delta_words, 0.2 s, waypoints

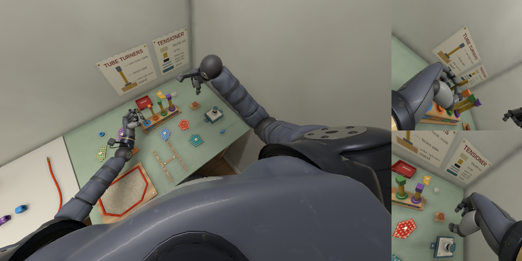R 1 486 459, 0 100 0, -33 0 94, 20, tips 15 23 124, 15 71 126, 6 43 74, -10 40 66, -22 39 59. L -277 554 371, 68 -11 72, 73 1 -69, 0, tips 18 -36 107, 19 -56 107, 6 -44 64, -10 -42 58, -22 -41 52. Base. Camera 1499, 0 90 43, 100 0 0

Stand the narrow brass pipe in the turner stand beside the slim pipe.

R right 0t500500500i500500500m500500500r500500500l500500500 L down 6 near 1 tipnear 2 tipright 1t501497499i501504498m500500500r500501500l500500500 B500500500
